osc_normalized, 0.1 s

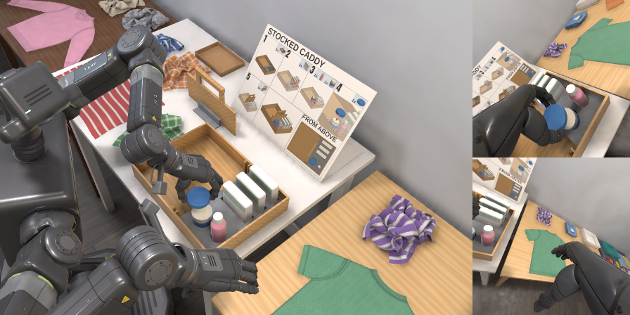R 359 -403 1077, 0 0 -100, 100 0 0, 96, tips 15 -12 123, 21 106 124, 4 106 125, -13 107 122, -28 104 102. L 393 -132 978, -1 0 -100, -100 10 1, 53, tips 15 -11 124, 24 -78 125, 6 -80 125, -10 -43 56, -22 -42 51. Base. Camera 281 -717 1805, 22 62 -76, 94 -33 1

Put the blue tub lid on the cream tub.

[0.000, 0.000, 0.000, 0.000, 0.000, 0.000, -1.00, 0.000, 0.000, 0.000, 0.000, 0.000, 0.000, 0.000, 0.000, 0.000, 0.000, 0.000, 0.000, 0.000, 0.000, 0.000, 0.001, -0.003, -0.047, 0.007, 0.002, 0.000, 0.20, 0.000, 0.000, 0.000, 0.000, 0.000, 0.000, 0.000, 0.000, 0.000, 0.000, 0.000, 0.000, 0.000, 0.000, 0.000, 0.000, 0.000, 0.000]
